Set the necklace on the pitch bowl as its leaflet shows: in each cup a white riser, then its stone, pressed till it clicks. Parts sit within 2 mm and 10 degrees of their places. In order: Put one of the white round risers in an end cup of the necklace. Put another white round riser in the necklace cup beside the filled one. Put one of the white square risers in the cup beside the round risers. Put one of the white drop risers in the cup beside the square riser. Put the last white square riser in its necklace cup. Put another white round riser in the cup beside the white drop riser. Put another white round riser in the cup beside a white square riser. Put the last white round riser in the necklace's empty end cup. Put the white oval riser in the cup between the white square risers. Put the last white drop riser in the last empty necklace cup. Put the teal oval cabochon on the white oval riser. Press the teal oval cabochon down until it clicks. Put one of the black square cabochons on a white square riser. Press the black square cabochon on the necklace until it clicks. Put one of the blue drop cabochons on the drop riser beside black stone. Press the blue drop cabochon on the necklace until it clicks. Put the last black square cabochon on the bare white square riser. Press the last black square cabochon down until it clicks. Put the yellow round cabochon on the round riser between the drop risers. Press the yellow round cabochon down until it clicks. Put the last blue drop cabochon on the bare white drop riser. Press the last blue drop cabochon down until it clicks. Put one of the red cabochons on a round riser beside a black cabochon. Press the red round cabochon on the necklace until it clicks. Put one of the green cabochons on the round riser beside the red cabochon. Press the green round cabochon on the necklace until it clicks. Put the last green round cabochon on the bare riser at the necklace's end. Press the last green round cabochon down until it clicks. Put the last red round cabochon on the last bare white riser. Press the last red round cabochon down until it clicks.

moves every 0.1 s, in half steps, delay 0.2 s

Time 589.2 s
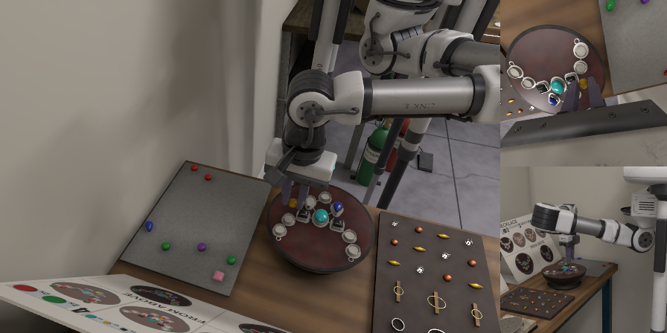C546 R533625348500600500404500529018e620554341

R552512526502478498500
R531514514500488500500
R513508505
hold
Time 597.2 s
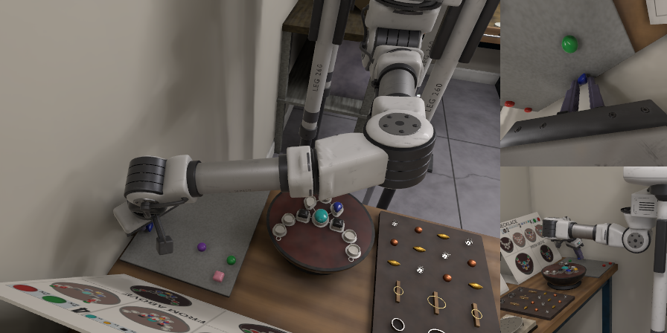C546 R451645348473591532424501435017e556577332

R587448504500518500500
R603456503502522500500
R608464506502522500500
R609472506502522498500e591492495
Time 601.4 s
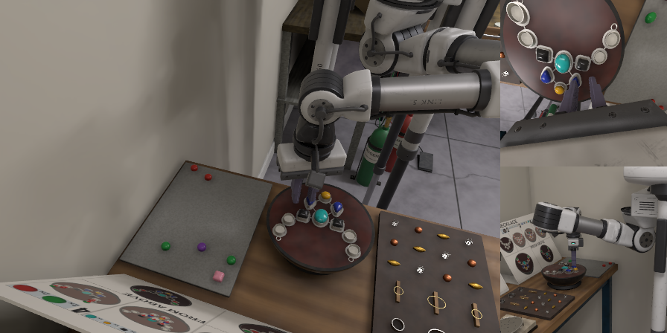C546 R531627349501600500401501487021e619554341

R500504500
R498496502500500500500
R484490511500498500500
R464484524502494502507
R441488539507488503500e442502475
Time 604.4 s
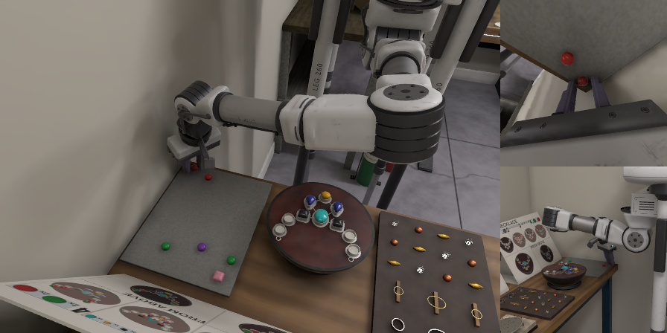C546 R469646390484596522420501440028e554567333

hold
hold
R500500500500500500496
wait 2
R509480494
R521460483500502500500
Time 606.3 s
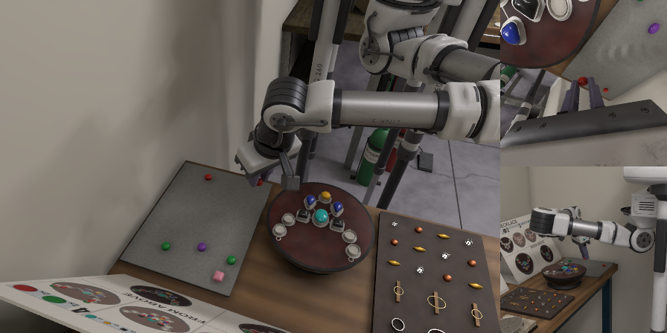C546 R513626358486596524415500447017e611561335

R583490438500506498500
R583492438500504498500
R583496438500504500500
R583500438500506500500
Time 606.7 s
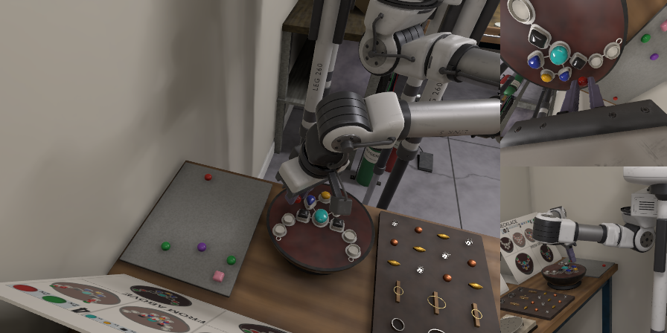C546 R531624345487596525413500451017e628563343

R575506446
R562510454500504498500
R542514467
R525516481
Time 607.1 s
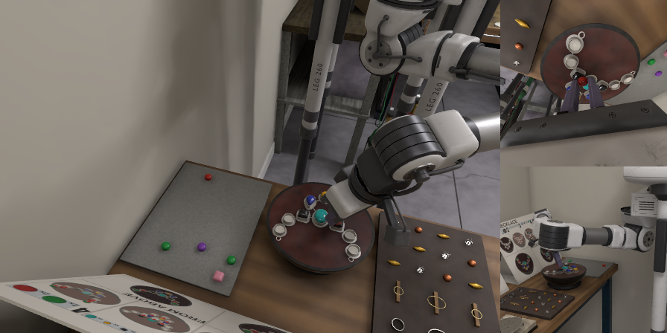C546 R547625333487596525411500454017e639565350

hold
R502504500
hold
R500500500
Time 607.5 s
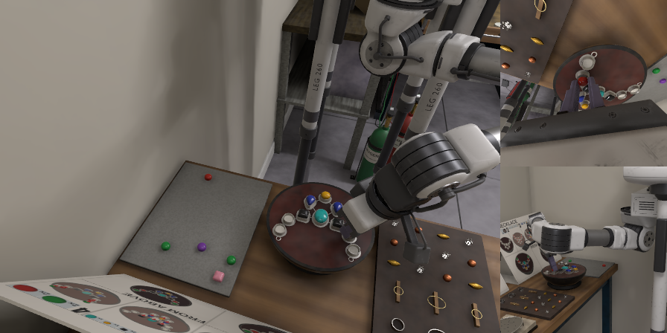C546 R550627331488596525411501454017e640567351

hold
R500504500
R500508500
R500508500
R500504500500500500510
R500500500500500500505
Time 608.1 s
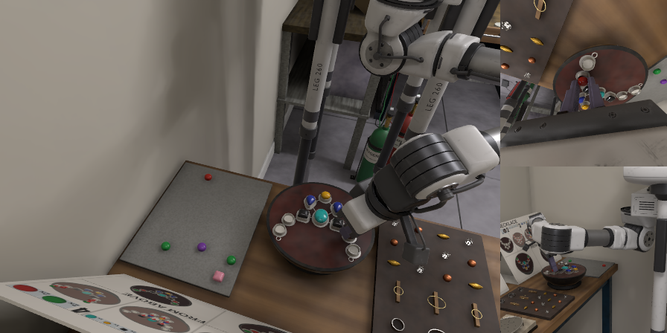C546 R550628331488596525411501454017e640567351

hold
hold
hold
hold
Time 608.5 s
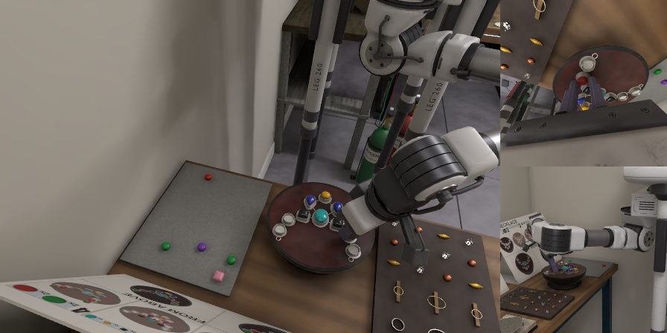C546 R550628331488596525411501454022e640567351

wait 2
R500494500486500493500e498486500
R498486498472500485500
R486488491466500483500
R478494482468500484500
R483504485480500490500
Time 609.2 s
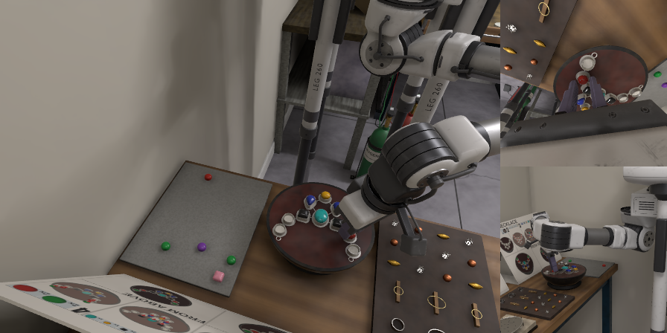C546 R549626330496599509411501454022e637560350

R495512495
R500514500
R500514500
R500516500
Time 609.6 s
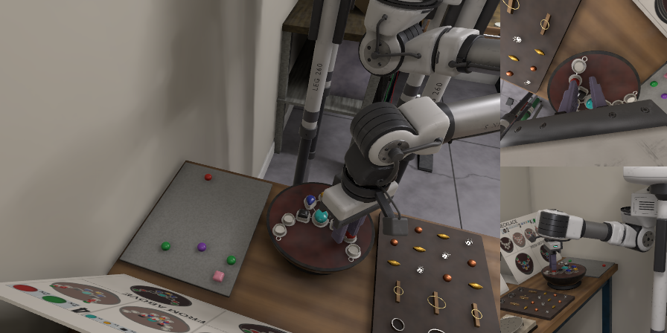C546 R547627328501600500411501454022e633557348

hold
hold
R500504500
R496494501500500500500
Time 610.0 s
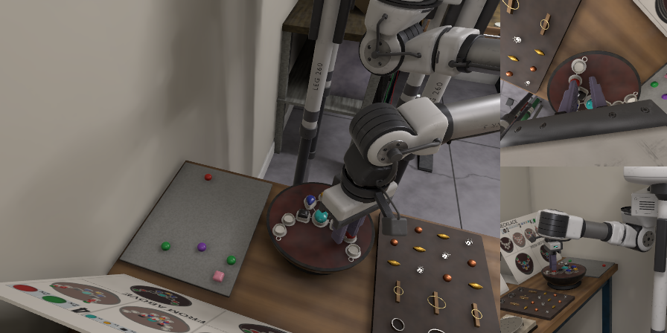C546 R547627328501600500411501454022e633557348

R480486500
R457478499500502500506
R430480496500506500500
R407488497500512500500
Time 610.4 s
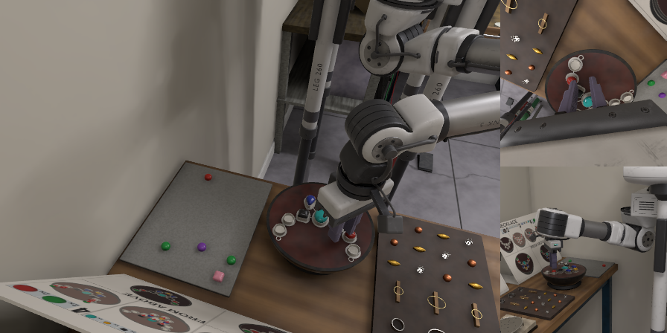C546 R541624328502600500411501455022e629555346

R397498497500530502500
R395506497500546502500
R398516499500554502500
R400524498500554500500
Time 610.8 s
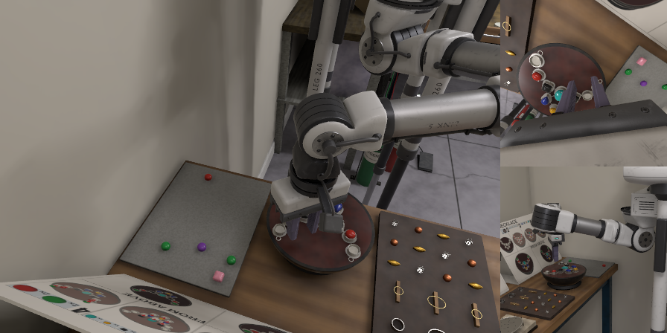C546 R522624327501600500404501473028e610556336

R405540497500554500500
R414552497498554502500
R436562497500552502500
R459564498500546502500e459546490
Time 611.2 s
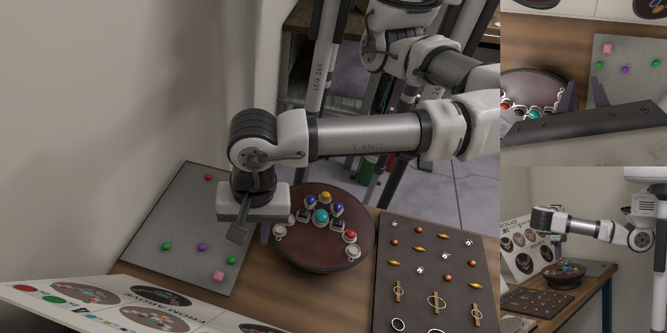C546 R500633326501600500402501518028e590563330

R481552498498532502500e480538494
R494534499498518500500e495524497
R498516498
R500506500500502500500
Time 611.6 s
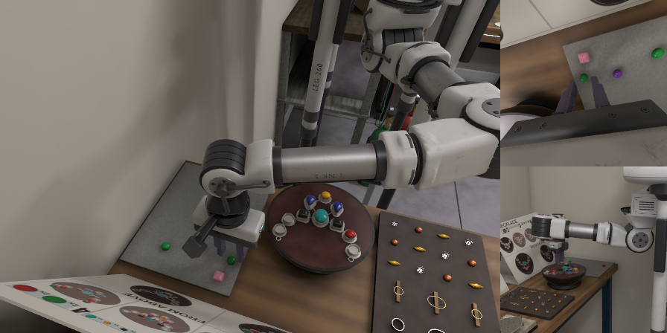C546 R496643326501600500407501538028e584571329

hold
hold
R500512500
R500522498500500500485
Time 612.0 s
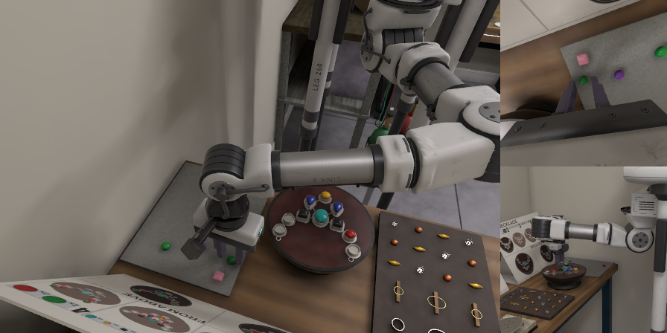C546 R496643326501600500408501538028e584571329

R500518498
R500508500
hold
hold
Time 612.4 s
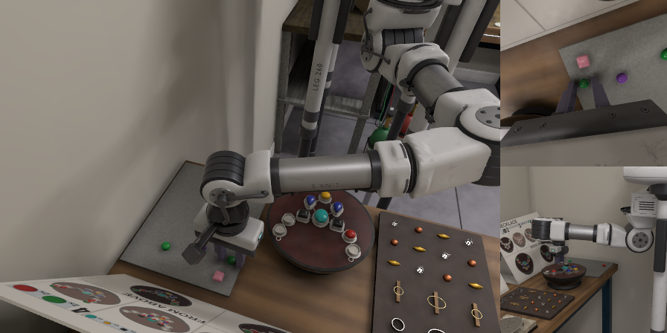C546 R496647326501600500408501538021e584573328

hold
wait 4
R504476499
R514450499500502500500
R540430498500506500500
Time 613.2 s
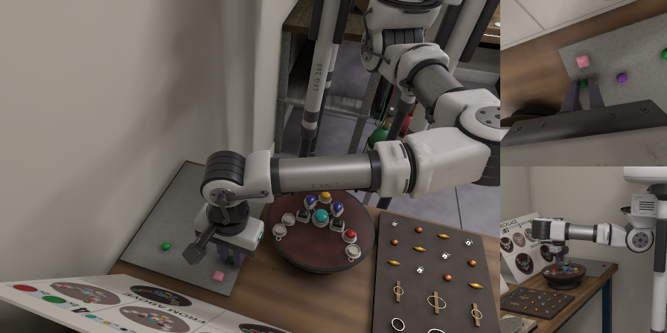C546 R496643326501600500408501539018e584572328

R564426495500508500500
R586436492500508500500
R599454494502510500500
R605468493502510500500
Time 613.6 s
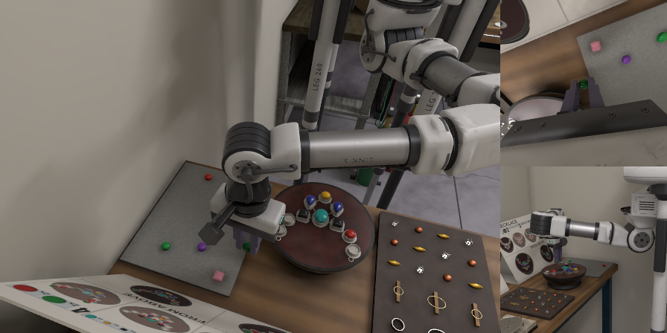C546 R508630325500600500410501543018e598564331

R607478492502508498500
R611486491500508498500
R609494492500508500500
R598502492500508500500
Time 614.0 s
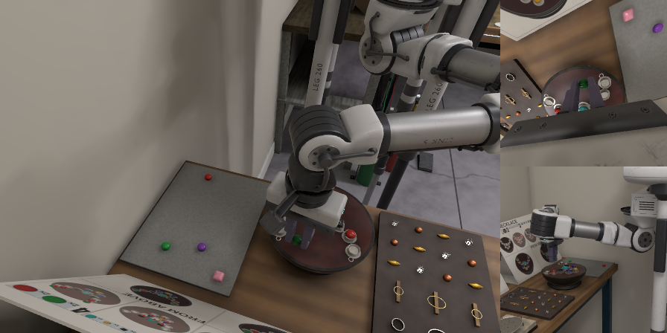C546 R531625324501600500413501549018e619561339

R582508493502508498500e570512541
R556512494e546516527
R532514497500502500500e524514516
R514510499
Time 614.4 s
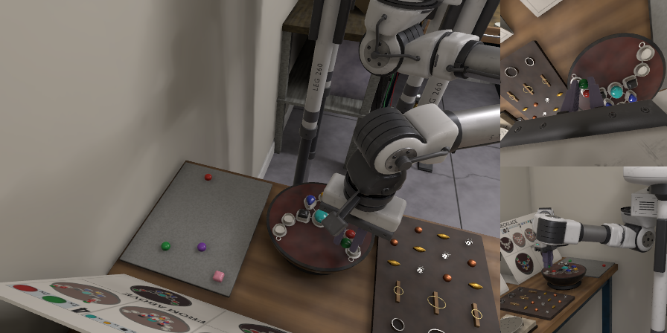C546 R549626322501600500415500553018e635563348

hold
hold
hold
R500506500
R502510500
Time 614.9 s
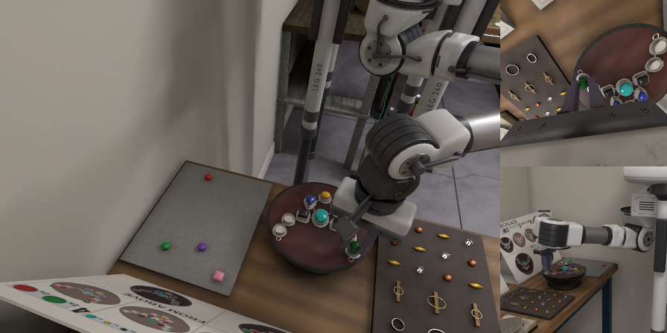C546 R550627322500600500416500554018e636564349

R502508500
R500504498500500500510
R500502500500500498505
hold
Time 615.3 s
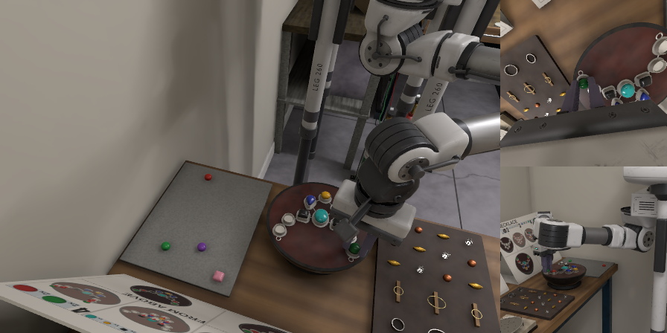C546 R551629322500600500416500554018e636565349

R500500500500500500500
hold
hold
hold
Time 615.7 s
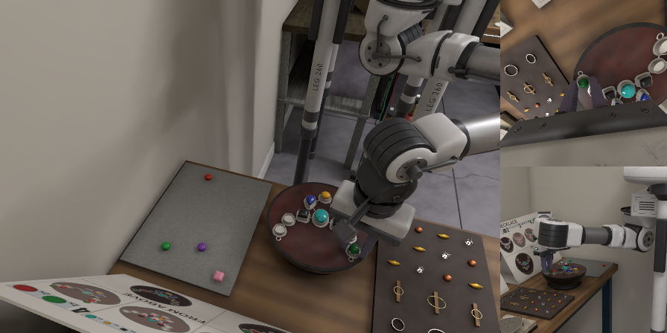C546 R551629322501600500416500554023e636564348

hold
R500490500
R498482500
R488484509
R477494515
R482506512
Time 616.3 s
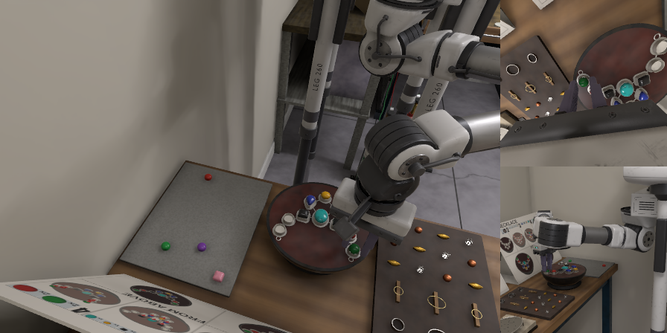C546 R550626323501600500416501554023e635563348

R493512506
R500514502
R500514500
R500516500
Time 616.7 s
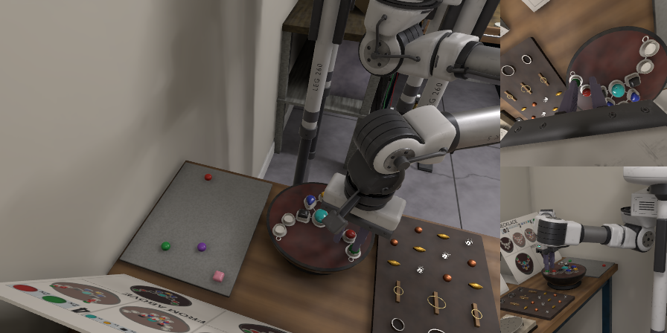C546 R547627324501600500416501554023e634563347

hold
R500514500502500502500
hold
R500512500
R500504500500500500500
R496496501
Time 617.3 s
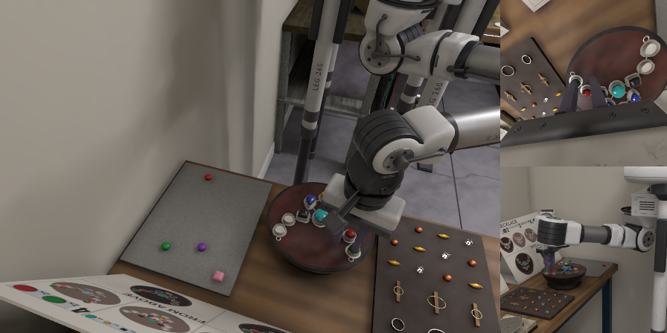C546 R547627324501600500416501554023e634563347

R476490503
R452484504500500500506
R420488508500500500500
R398494511
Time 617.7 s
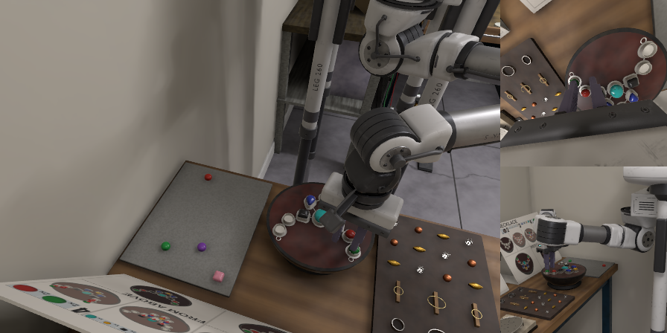C546 R544626325501600499416501554023e629562344

R388502513
R387504515
R389508515500500502500
R388510513
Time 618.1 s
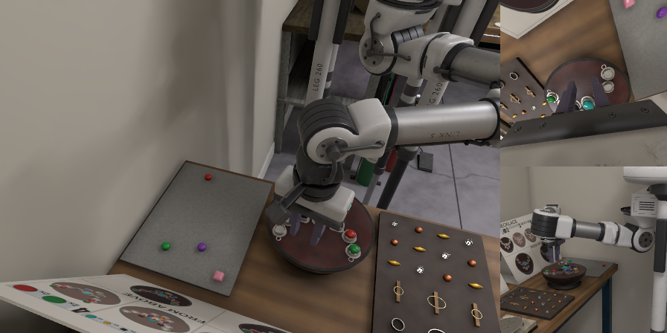C546 R522625327502600500416502554028e608560334

R388512513
R389514515e391518486
R389518515
R390524513
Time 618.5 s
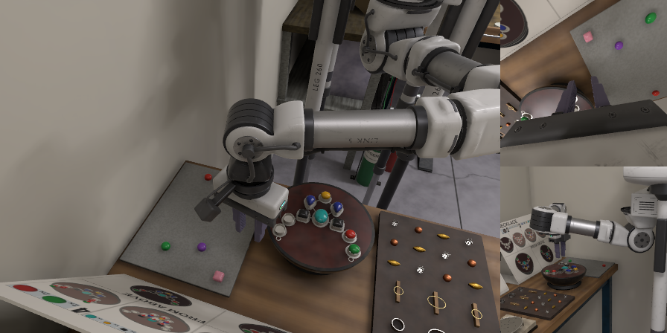C546 R499628330501600500415501553028e585563330

R392530512
R396536511500500502500
R412542510
R432546506
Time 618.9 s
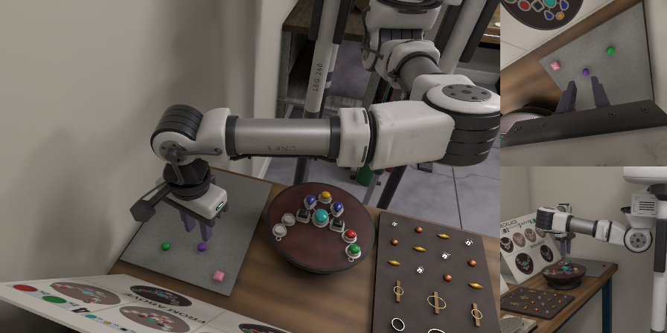C546 R475633332502600500416501554028e562568331

R460542502
R482532502
R496516499
R500506500
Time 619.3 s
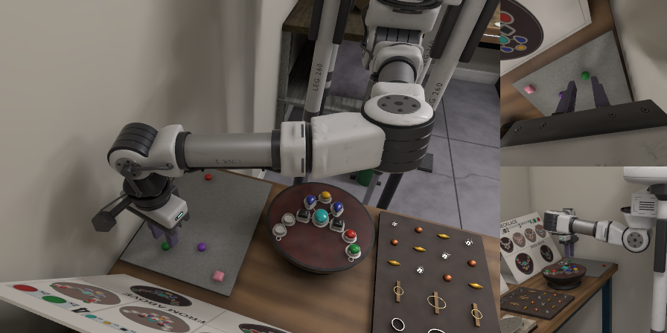C546 R463642334501600500415501553028e551573333

hold
hold
R500512498
R500522498500500500485
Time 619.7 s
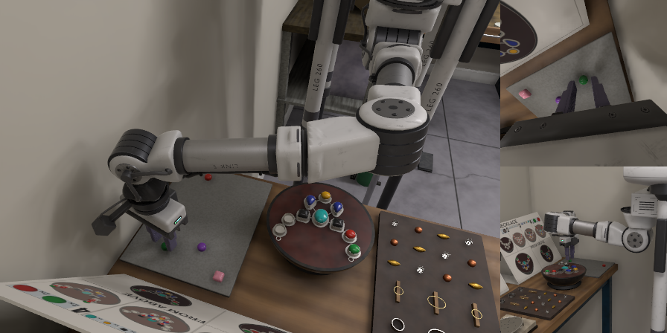C546 R462643334501600500416501554028e552573333

R500518500
R500506500
hold
hold
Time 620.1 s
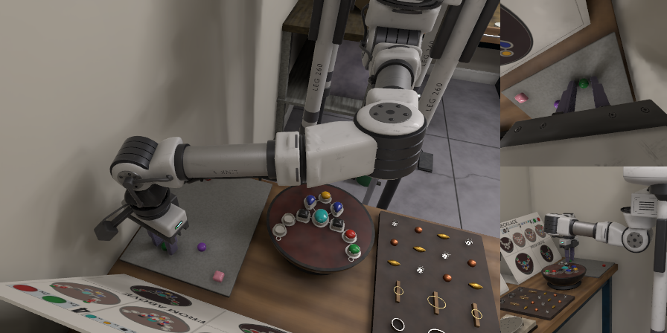C546 R462647334501600500416501554018e551575333

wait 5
R508478500
R522454499
R549440498
R575440499
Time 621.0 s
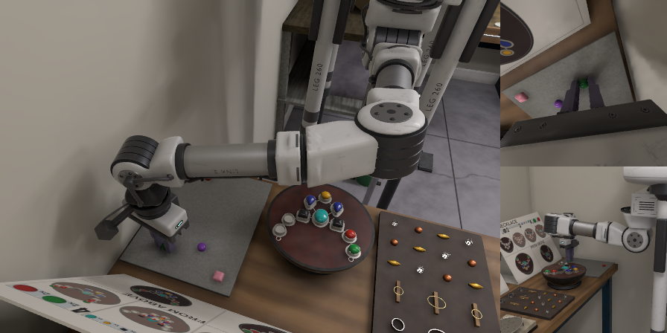C546 R464644334501600500416501554018e554572333

R592448499
R600458500
R604468499
R605474496e604488499
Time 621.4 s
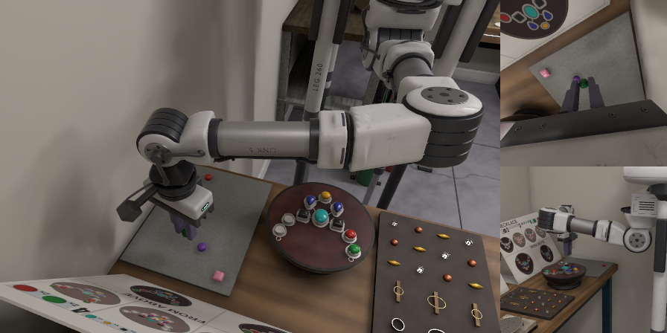C546 R482631333500600499416500554018e572564330

R608482498
R606488498
R596494499
R582498499
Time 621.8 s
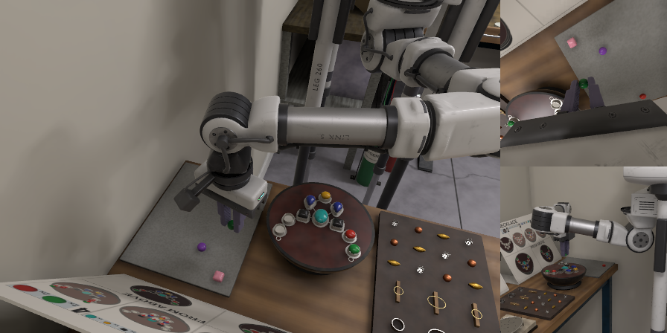C546 R505626333500600500415500553018e595562331

R557506500
R535510499
R514508499
hold
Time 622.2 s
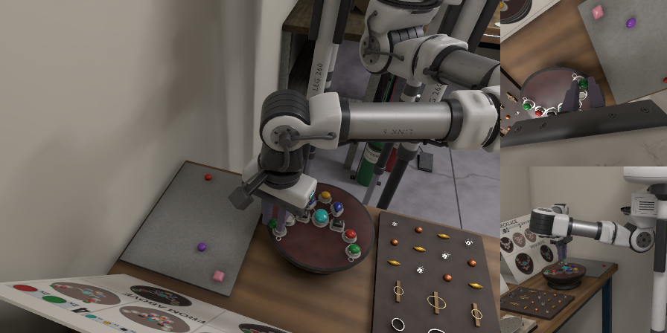C546 R517627333500600500416500554018e608561334

R500500500
hold
hold
R500506500
R500510500
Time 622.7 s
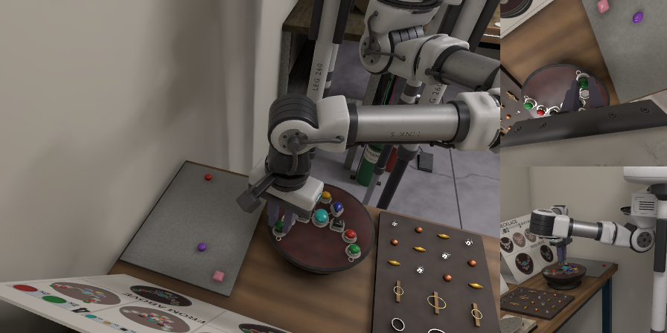C546 R518627333501600500416500553018e608562334

R500510500
R500506500500500500510
R500502500500500500505
hold
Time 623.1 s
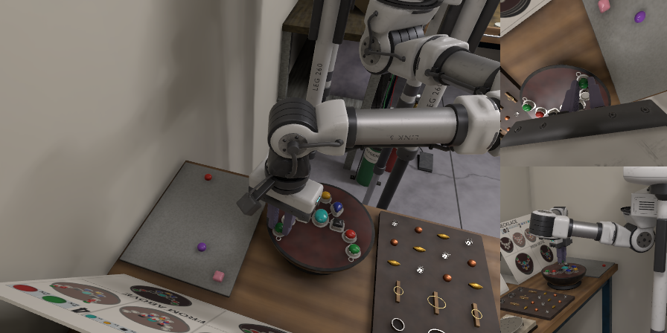C546 R519629333501600500415500553018e608562334

hold
hold
hold
hold
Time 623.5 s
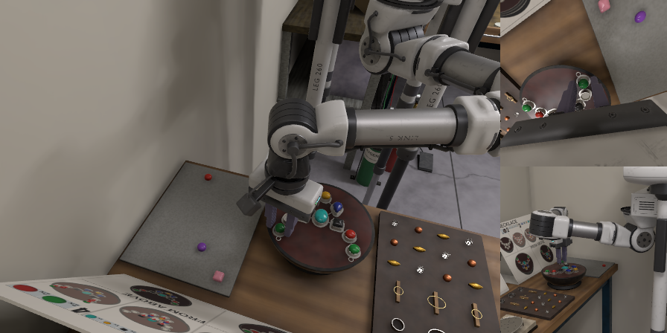C546 R518629333501600500416500553023e608562334

hold
R500490500
R498482502
R488484509
R479494515
R482504510
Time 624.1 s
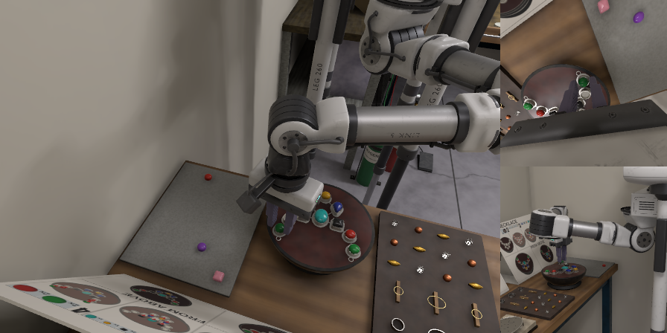C546 R518627333501600500415500553023e607561334

R493512504
R500514500
R500514500
R500516500
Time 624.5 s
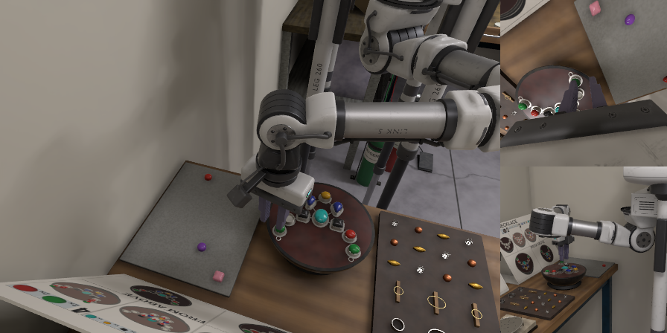C546 R515627335501600500415501553023e605561333

hold
hold
R500504500
R498496502500500500500
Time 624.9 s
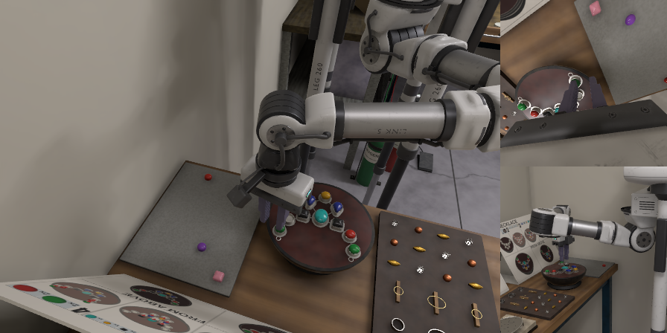C546 R515628335501600499415501553023e604561333

R487488517
R471484539500500502505
R454490563
R439498580
